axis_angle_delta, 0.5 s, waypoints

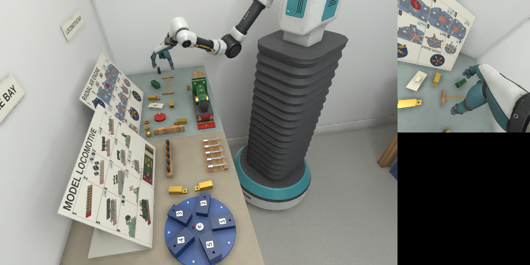R 506 -425 1027, 3 -4 -100, 55 -83 5, 89, tips 15 -5 125, 24 99 126, 7 99 126, -10 40 66, -21 39 60. Base. Camera 989 596 1553, -40 -62 -67, -80 60 -8

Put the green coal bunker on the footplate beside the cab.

position: 0.3 -1.0 -0.4; rotation: 0.69 0.64 0.34 0.5; thumb: 0.0 -0.1 0.0; index: 0.0 0.1 0.0; middle: 0.0 0.0 0.0; ring: 0.0 0.0 0.0; little: 0.0 0.0 0.0
